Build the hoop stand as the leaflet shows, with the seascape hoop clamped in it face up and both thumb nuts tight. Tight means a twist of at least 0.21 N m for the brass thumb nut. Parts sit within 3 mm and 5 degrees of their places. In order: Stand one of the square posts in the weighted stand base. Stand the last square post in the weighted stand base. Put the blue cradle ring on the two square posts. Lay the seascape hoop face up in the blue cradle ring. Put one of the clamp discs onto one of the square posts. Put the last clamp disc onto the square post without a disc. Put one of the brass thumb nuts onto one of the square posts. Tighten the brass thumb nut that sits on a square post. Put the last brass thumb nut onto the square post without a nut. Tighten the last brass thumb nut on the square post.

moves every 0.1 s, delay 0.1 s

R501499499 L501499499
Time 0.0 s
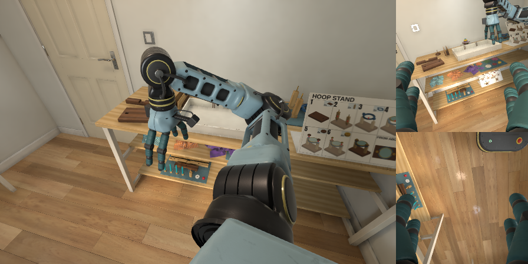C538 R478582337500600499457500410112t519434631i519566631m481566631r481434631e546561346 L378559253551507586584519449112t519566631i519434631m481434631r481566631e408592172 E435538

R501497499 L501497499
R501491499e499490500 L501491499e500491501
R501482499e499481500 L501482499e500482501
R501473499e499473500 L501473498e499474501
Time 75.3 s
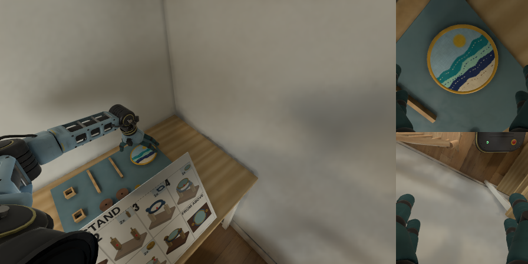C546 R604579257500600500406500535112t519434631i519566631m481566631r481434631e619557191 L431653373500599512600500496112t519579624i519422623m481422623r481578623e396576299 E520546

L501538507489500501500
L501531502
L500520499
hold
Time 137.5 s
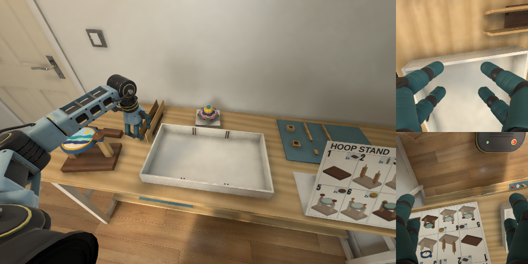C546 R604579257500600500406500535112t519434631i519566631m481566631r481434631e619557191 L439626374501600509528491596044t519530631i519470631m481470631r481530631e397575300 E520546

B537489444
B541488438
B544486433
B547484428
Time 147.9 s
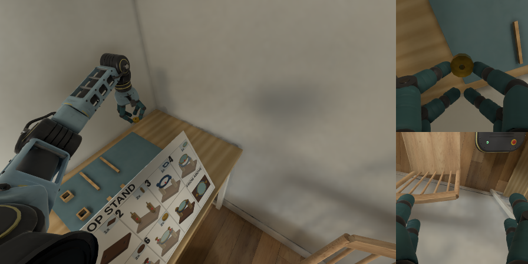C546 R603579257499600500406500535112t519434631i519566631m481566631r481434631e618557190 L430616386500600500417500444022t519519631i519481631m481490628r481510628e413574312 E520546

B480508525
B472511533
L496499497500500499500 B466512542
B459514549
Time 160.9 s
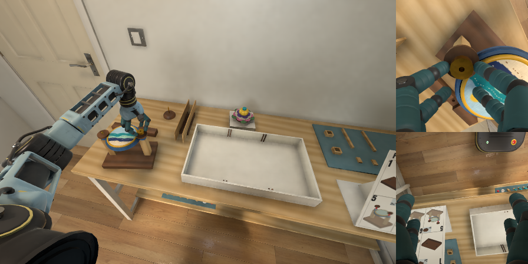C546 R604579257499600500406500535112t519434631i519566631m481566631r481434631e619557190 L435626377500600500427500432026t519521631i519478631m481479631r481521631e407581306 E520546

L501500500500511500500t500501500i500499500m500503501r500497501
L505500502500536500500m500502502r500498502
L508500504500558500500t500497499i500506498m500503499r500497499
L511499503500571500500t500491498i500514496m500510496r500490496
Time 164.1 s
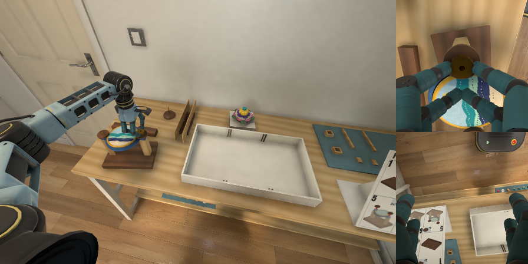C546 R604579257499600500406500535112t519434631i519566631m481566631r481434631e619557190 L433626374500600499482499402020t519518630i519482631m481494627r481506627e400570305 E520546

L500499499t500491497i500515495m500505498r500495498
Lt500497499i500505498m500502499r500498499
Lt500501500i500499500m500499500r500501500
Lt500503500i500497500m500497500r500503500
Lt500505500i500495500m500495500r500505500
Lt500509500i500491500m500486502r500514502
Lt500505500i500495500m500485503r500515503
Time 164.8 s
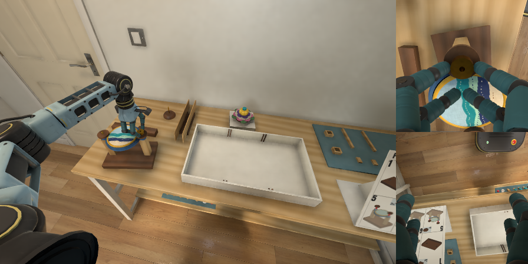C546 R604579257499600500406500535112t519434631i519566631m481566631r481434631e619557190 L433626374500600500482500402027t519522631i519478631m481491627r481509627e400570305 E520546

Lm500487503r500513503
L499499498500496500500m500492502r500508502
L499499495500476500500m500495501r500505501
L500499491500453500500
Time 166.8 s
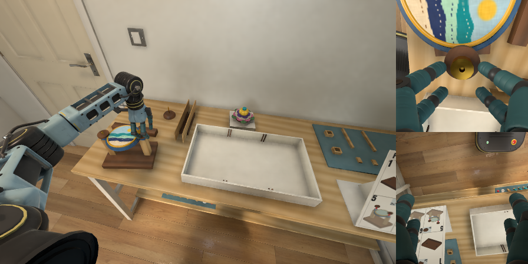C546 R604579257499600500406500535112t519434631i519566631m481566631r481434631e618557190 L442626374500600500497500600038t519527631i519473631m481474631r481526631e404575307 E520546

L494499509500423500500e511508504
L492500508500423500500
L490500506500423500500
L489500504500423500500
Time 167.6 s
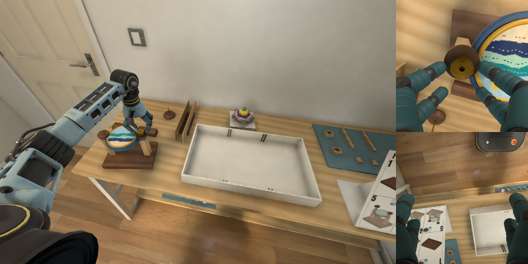C546 R604579257499600500406500535112t519434631i519566631m481566631r481434631e618557190 L437626378500600500402500478038t519527631i519473631m481474631r481526631e408579308 E520546

L492500494500447500500t499489500i500512500m500511500r500489500
Lt500492500i500508500m500508500r500492500
L498499498t500497500i500506499m500506499r500494499
L499499499500497500500t500495497i500512495m500510496r500490496
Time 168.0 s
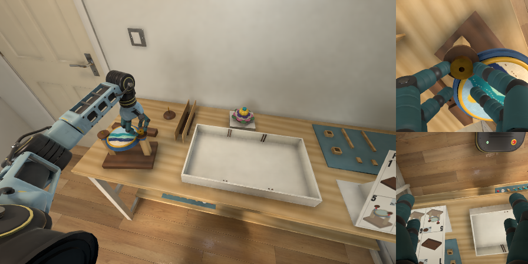C546 R604579257499600500406500535112t519434631i519566631m481566631r481434631e619557190 L434627377500600500429500430023t518519631i519480631m481482631r481518631e407581306 E520546

Lt500490495i500519492m500516493r500484493
L500499499500504500500t500489496
L503499501500524500500t500488496i500518493m500509496r500490496
L507499503500548500500m500505498r500495498
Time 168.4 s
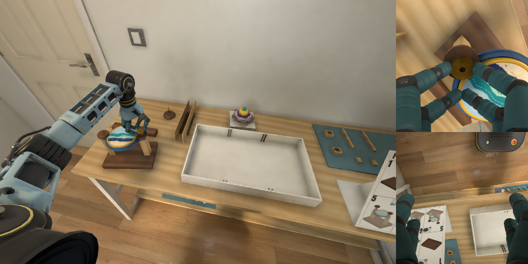C546 R604579257499600500406500535112t519434631i519566631m481566631r481434631e619557190 L434627377500600500428500430021t518519630i519482630m481494626r481506626e406581306 E520546

L510499504500566500500
L512498502500574500500i500519493r500495498
L512498500500576500500
L512499497500577500500
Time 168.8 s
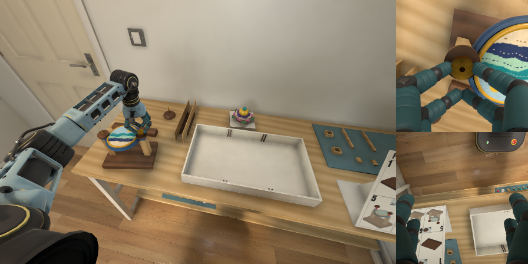C546 R604579257499600500406500535112t519434631i519566631m481566631r481434631e618557190 L438627378500600500400500494021t518518630i519482630m481494626r481506626e408579308 E520546

L511498494500577499500
L510498492500577499500
L508498490500577500500
L506499488500578500500
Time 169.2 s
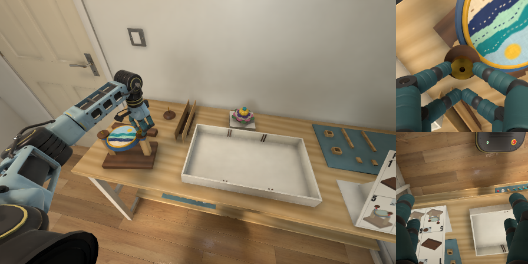C546 R604579257499600500406500535112t519434631i519566631m481566631r481434631e618557190 L441627377500600500431500573020t518518630i519482631m481494626r481506626e407577308 E520546

L503499487500577500500
L501499486500577500500
L498499486500577500500
L496498487500577500500
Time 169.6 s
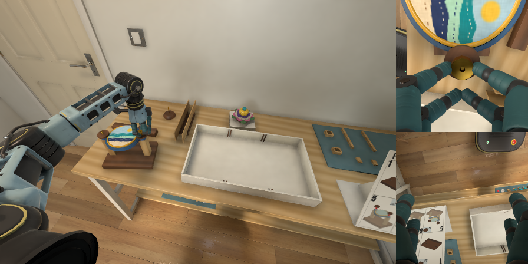C546 R603579257499600500406500535112t519434631i519566631m481566631r481434631e618558190 L442627373500600500501500600020t518518630i519482631m481494626r481506626e404576307 E520546

L493498489500577500500
L491498490500577500500
L489499492500577500500
L488499494500578500500
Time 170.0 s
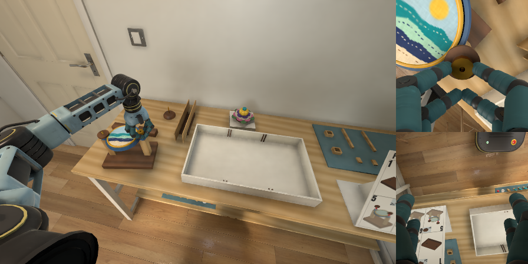C546 R604579257499600500406500535112t519434631i519566631m481566631r481434631e619557190 L441627370500600500577500563020t518518630i519482631m481494626r481506626e400573304 E520546

L488499497500578500500
L488498500499577500500
L488498503500577500500
L489498505500577500500
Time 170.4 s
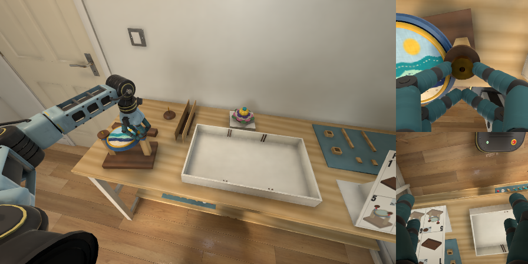C546 R604579257499600500406500535112t519434631i519566631m481566631r481434631e619557190 L436627369500600500595500470020t518518630i519482631m481494626r481506626e398571303 E520546

L490498507500578500500
L493499509500577500500
L495499510500577500500
L498499510500573500500
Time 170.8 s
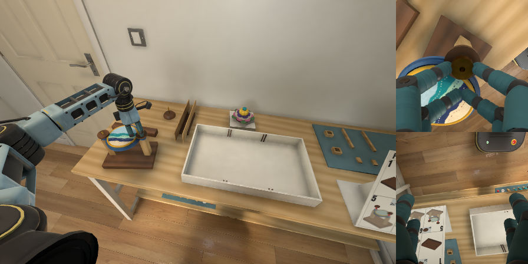C546 R604579257499600500406500535112t519434631i519566631m481566631r481434631e619557190 L433627372500600499538500408020t518518630i519482631m481494626r481506626e398570303 E520546

L499498507500553500500
L500498503500530500500
hold
hold
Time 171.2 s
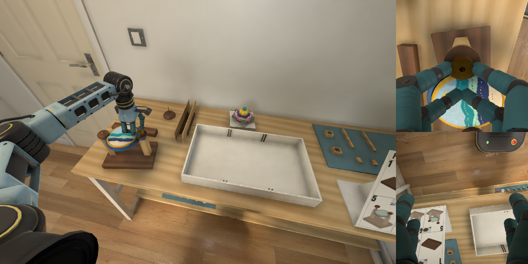C546 R604579257499600500406500535112t519434631i519566631m481566631r481434631e618557190 L433627374500600499483499401020t518518630i519482631m481494626r481506626e400570305 E520546

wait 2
Lt500494499i500510497m500503499r500497499
Lt500499500i500499500m500499500r500499500
L500499499t500502500i500498500m500498500r500502500
Lt500504499i500496499m500496500r500504500
Lt500508500i500494500m500489502r500513502
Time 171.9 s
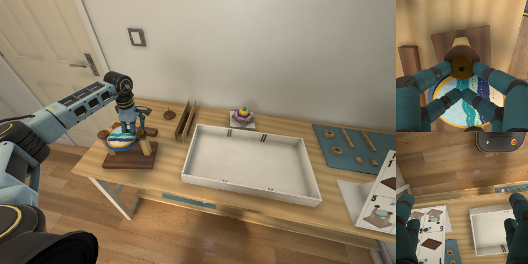C546 R604579257499600500406500535112t519434631i519566631m481566631r481434631e619557190 L433626374500600500482499402024t519520630i519479631m481492626r481507627e400570305 E520546

Li500494500m500486503r500515503
Lt500503501m500487503r500514503
Lm500490503r500509503
L499499497501487500500t500500501r500506502
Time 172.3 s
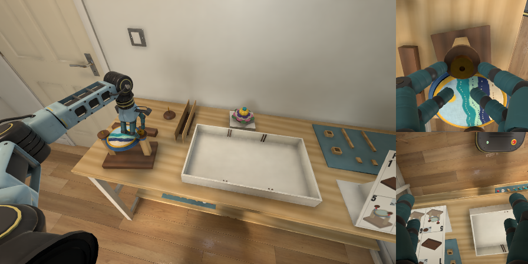C546 R604579257499600500406500535112t519434631i519566631m481566631r481434631e619557190 L433627374500600499482499402037t519527630i519474631m481480629r481521629e400570305 E520546

L500499493501464500500
L501499489500442500500
L502499487500429500500m500499500
L504500488500425500500m500499500r500501500
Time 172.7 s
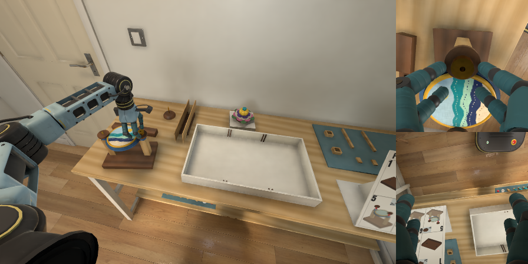C546 R604579257499600500406500535112t519434631i519566631m481566631r481434631e618557190 L433626373500600500513500401038t519527631i519473631m481474631r481526631e399570304 E520546

L507499490500423500500
L509500491500423500500
L511499493500423500500
L512499496500423500500
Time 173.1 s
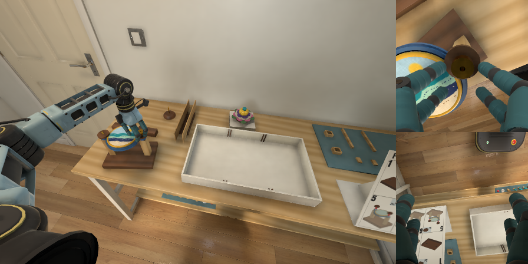C546 R604579257499600500406500535112t519434631i519566631m481566631r481434631e619557190 L435626370500600500583500445038t519527631i519473631m481473631r481527631e398571303 E520546

L512500498500423500500
L512500501500422500500
L511500504501422500500
L510499506501423500500
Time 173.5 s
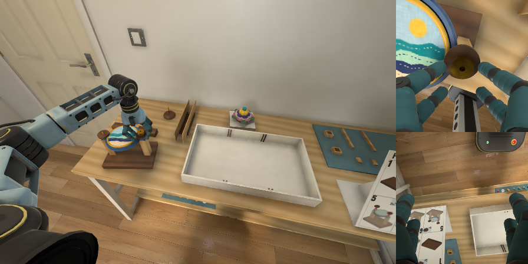C546 R604579257499600500406500535112t519434631i519566631m481566631r481434631e619557190 L439627369500600499596500529038t519527631i519473631m481473631r481527631e399572304 E520546

L508499508500423500500
L505499510500423500500
L503499511500423500500
L501500511500423500500
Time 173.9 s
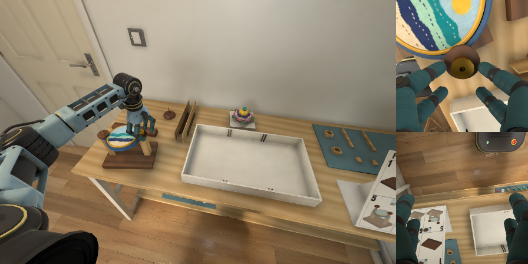C546 R604579257499600500406500535112t519434631i519566631m481566631r481434631e618557190 L442626372500600500539500592038t519527631i519473631m481473631r481527631e403575306 E520546

L498500511500423500500
L495500510500423500500e511509505
L493500509500423501500
L491500507500423501500
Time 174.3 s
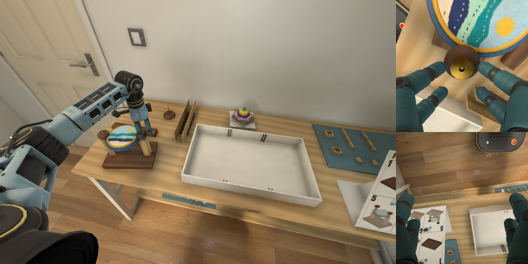C546 R604579257499600500406500535112t519434631i519566631m481566631r481434631e618558190 L442626375500600500464501593038t519527631i519473631m481473631r481527631e406577308 E520546

L489499505500423501500
L488499503501423500500
L487499500501423500500
L487500497500423500500
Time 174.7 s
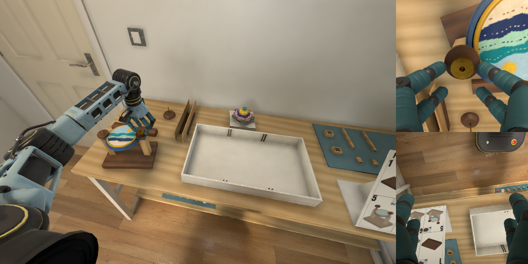C546 R604578257499600500406500535112t519434631i519566631m481566631r481434631e618557190 L439626378500600500402500522038t519527631i519473631m481473631r481527631e408578308 E520546

L488499495500422500500
L490500494500435500500t500488500i500511500m500511500r500488500
L494499496500459500500
Lt500498500i500502500m500502500r500498500
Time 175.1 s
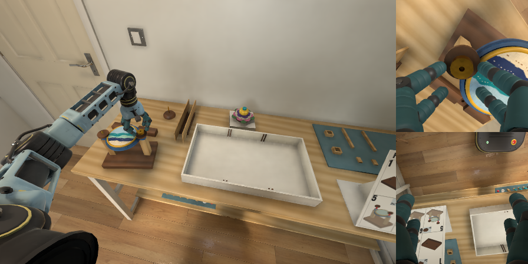C546 R604578257499600500406500535112t519434631i519566631m481566631r481434631e619557190 L435626377500600500419500441033t519524631i519475631m481475631r481525631e406580306 E520546

Lt500495498i500508498m500507498r500493498
Lt500490496i500516494m500513495r500487495
Lt500487495i500520493m500518493r500482493
L501499500500513500500
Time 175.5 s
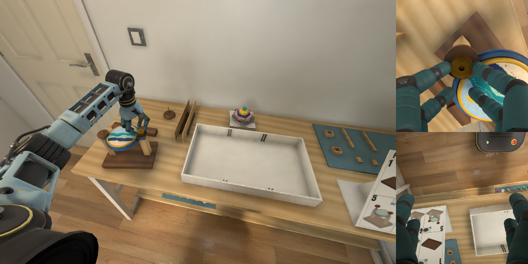C546 R604578257499600500406500535112t519434631i519566631m481566631r481434631e619557190 L434626377500600500430500428022t518518631i519480631m481486629r481514630e406580306 E520546

L505499502500536500500t500486495i500521492m500509496r500491496
L508499503500558500500m500507497r500493497
L511499503500571500500
L512499501500576500500
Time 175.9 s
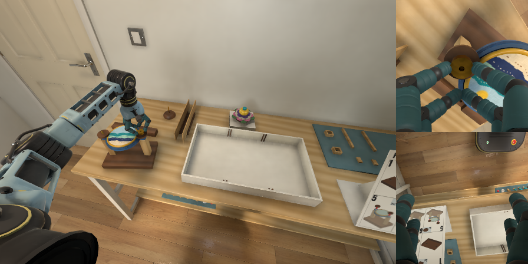C546 R604578257500600500406500535112t519434631i519566631m481566631r481434631e619557190 L435626377500600500416500445021t519518631i519481631m481494626r481506627e407579307 E520546

L512499498500577500500
L512499495501577500500
L510499493501577500500
L509499491500577500500
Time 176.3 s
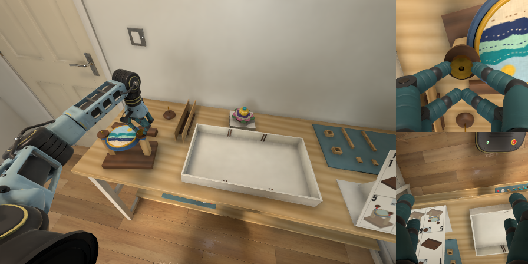C546 R604578257499600500406500535112t519434631i519566631m481566631r481434631e619557190 L439626378500600500404500527021t519518631i519481631m481494626r481506627e408577308 E520546

L507499489500577500500
L505499488500577500500
L502499487500577500500
L499499486500577500500
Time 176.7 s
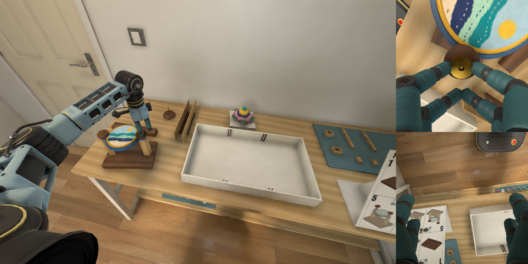C546 R604578257499600500406500535112t519434631i519566631m481566631r481434631e618557190 L442626375500600500458500591020t519517631i519481631m481494626r481506627e405576307 E520546

L497499487500577500500
L494499488500577500500
L492499489499578500500
L490498491499578500500
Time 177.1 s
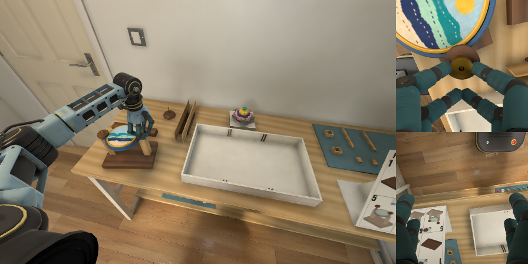C546 R604578257499600500406500535112t519434631i519566631m481566631r481434631e619557190 L442626371500600500553500585020t519517631i519481631m481494626r481506627e402574305 E520546

L489499493500578500500
L488499496500577500500
L487499498500577500500
L487499501500577500500
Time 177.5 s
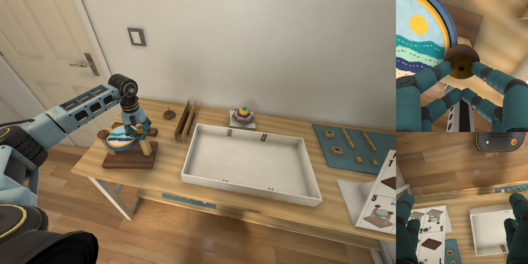C546 R604578257499600500406500535112t519434631i519566631m481566631r481434631e619557190 L438626369500600500599500513020t519517631i519481631m481494626r481506627e398572303 E520546

L488499504500577500500
L490498506500577500500
L492498508500577500500
L494499510500578500500
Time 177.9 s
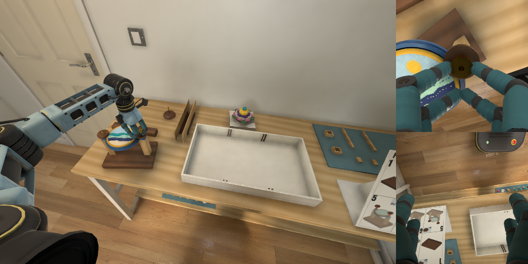C546 R604578257499600500406500535112t519434631i519566631m481566631r481434631e619557190 L435626370500600500581500441020t519517631i519481631m481494626r481506627e397570303 E520546

L496499511500578500500
L499498509500565500500
L500499505500541500500
hold
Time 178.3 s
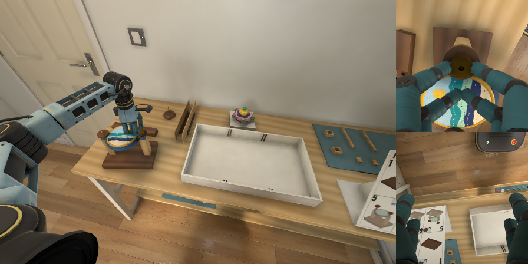C546 R604578257500600500406500535112t519434631i519566631m481566631r481434631e619557190 L433626374500600499498499400020t519517631i519481631m481494626r481506627e400570305 E520546

hold
hold
hold
Lt500491497i500516494m500505498r500495498
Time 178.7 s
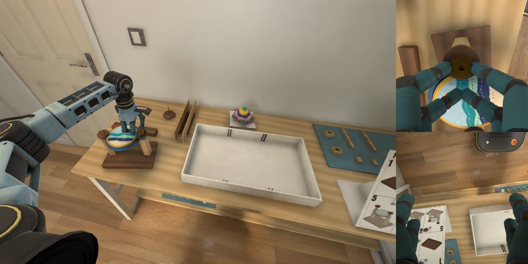C546 R604578257499600500406500535112t519434631i519566631m481566631r481434631e619557190 L433626374500600500482500402022t519518631i519480631m481493627r481506627e400570305 E520546

Lt500497499i500506498m500502499r500498499
Lt500501500i500499500m500499500r500501500
Lt500503500i500497500m500497500r500503500
Lt500505500i500495500m500495500r500505500
Lt500509500i500491500m500486503r500514503
Lt500506500i500495500m500485503r500515503
Lm500487503r500513503
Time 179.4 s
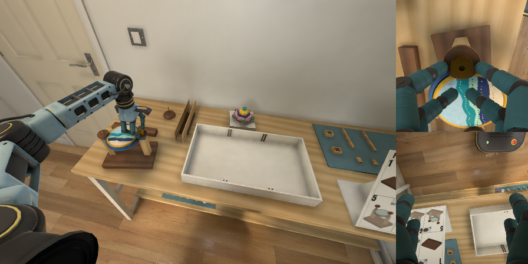C546 R604578257499600500406500535112t519434631i519566631m481566631r481434631e619557190 L433626374500600500482500402036t519526631i519473631m481485628r481515629e400570305 E520546

Lm500492502r500508502
Lm500495501r500505501
L499499498500496500500m500497501
L499499495500476500500r500502500
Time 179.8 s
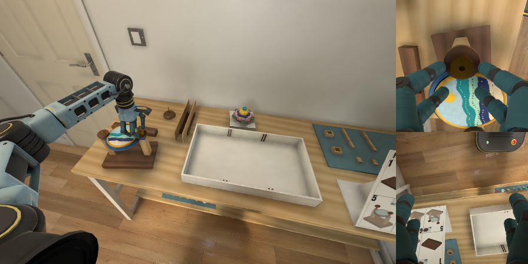C546 R604578257499600500406500535112t519434631i519566631m481566631r481434631e619557190 L433626374500600500482500402038t519527631i519473631m481475631r481525631e400570305 E520546

L500499491500452500500
L502499489501434500500
L504499488501426500500
L506500489500424500500
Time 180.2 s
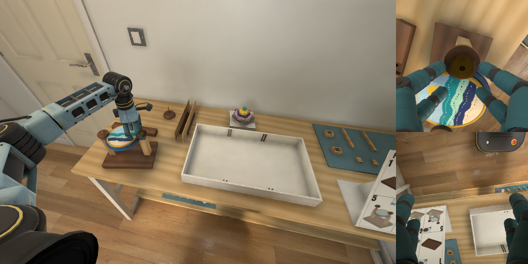C546 R604578257499600500406500535112t519434631i519566631m481566631r481434631e619557190 L433626372500600500533500406038t519527631i519473631m481473631r481527631e399570304 E520546

L508500490500423499500
L510500492500423500500
L511500495500423500500
L512499497500423500500
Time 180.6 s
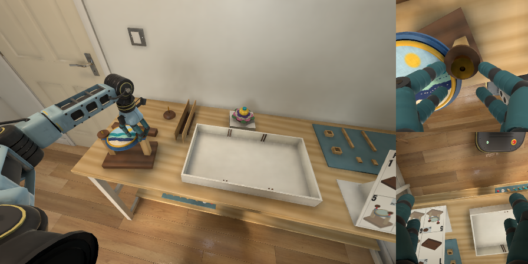C546 R604578257499600500406500535112t519434631i519566631m481566631r481434631e619557190 L436626369500600500593500464038t519527631i519473631m481473631r481527631e397571303 E520546

L512499500500423500500
L512500502500423500500
L510499505500423500500
L509500507500423500500
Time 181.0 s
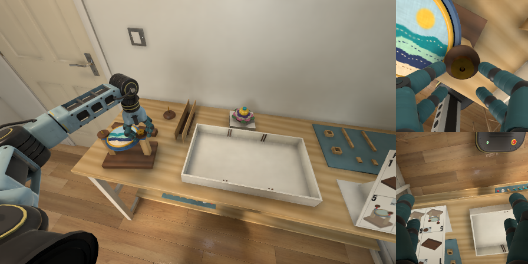C546 R604578257499600500406500535112t519434631i519566631m481566631r481434631e619557190 L440626370500600500587500549038t519527631i519473631m481473631r481527631e399572304 E520546

L507499509500423500500
L505499510500423500500
L502499511501423500500
L499500511500423501500
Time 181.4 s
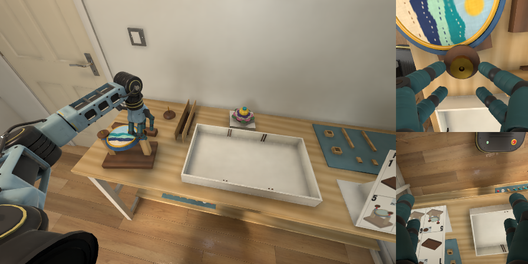C546 R604578257499600500406500535112t519434631i519566631m481566631r481434631e619557190 L442626373500600500519500598038t519527631i519473631m481473631r481527631e403575306 E520546

L496500511500422500500
L494500510500422500500
L492500508501423500500e509507504
L490499506500423501500
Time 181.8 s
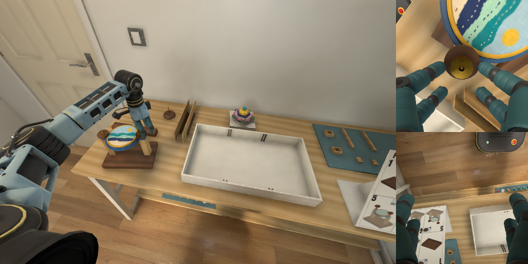C546 R604578257499600500406500535112t519434631i519566631m481566631r481434631e618557190 L442626376500600500445501583038t519527631i519473631m481473631r481527631e407576308 E520546

L488499504500423500500
L488499501500423500500
L487500499500423500500
L488500496500423500500
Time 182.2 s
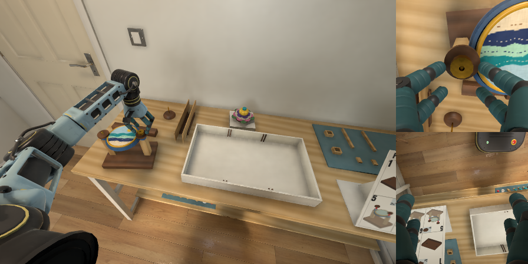C546 R603579257499600500406500535112t519434631i519566631m481566631r481434631e618557190 L438626378500600500400500500038t519527631i519473631m481473631r481527631e408578308 E520546

L489500494500427500500
L492499495500447501500
hold
L499499498500489500500
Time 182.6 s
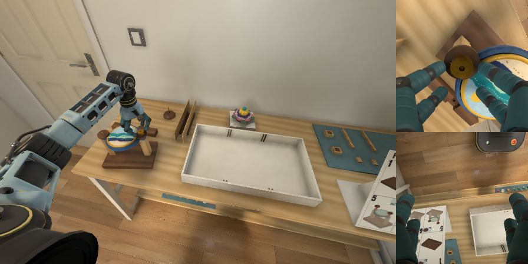C546 R604579257499600500406500535112t519434631i519566631m481566631r481434631e619557190 L434626377500600500426500432038t519527631i519473631m481473631r481527631e406580306 E520546

hold
hold
hold
Lt500489500i500512500m500512500r500489500
hold
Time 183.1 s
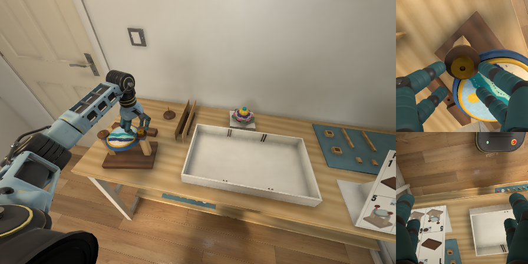C546 R604579257499600500406500535112t519434631i519566631m481566631r481434631e618557190 L434626377500600500430500428038t519527631i519473631m481473631r481527631e406580306 E520546

Lt500488500i500512500m500513500r500488500
Lt500497499i500506498m500505498r500495499
Lt500488495i500520491m500516492r500485493
L500500499t500480490i500532482m500526484r500474485
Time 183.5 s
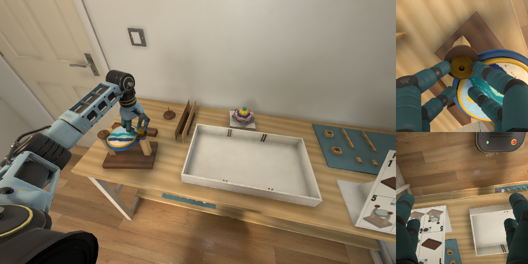C546 R604579257499600500406500535112t519434631i519566631m481566631r481434631e619557190 L434626377500600500430500429024t519519632i519479632m481486631r481515631e406580306 E520546

L502500500500512500500t500477488i500534480m500526483r500474483
L504499502500534500500t500475488i500536480m500521487r500478487
L508499503500554500500r500479487
L510499503500566500500t500476489m500520488
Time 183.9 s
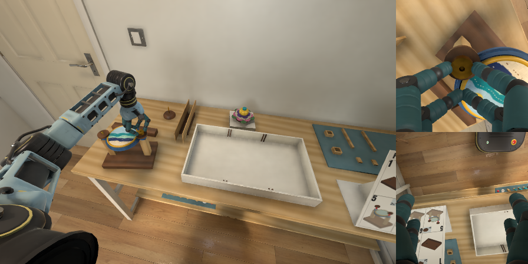C546 R604579257499600500406500535112t519434631i519566631m481566631r481434631e619557190 L435627377500600500422500438020t519518630i519482631m481496625r481506626e407580306 E520546

L511499501500571500500
L511499499500572500500
L511498497500573500500
L510499494500572500500
